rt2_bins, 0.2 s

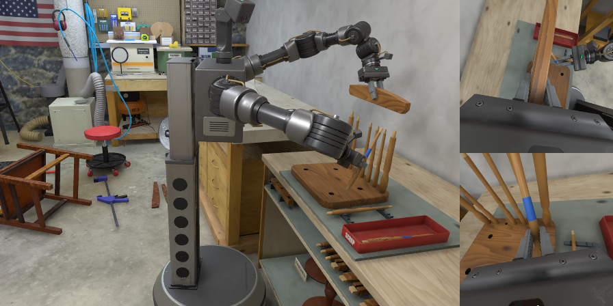R 591 -153 178, 74 44 -51, 51 -86 0, 15. L 671 6 408, 14 -54 -83, -97 -25 0, 24. Base. Camera 110 -1376 680, -2 93 -36, 100 3 2

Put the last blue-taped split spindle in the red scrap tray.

0 128 96 122 114 153 123 254 128 128 128 128 128 128 255 128 128 128
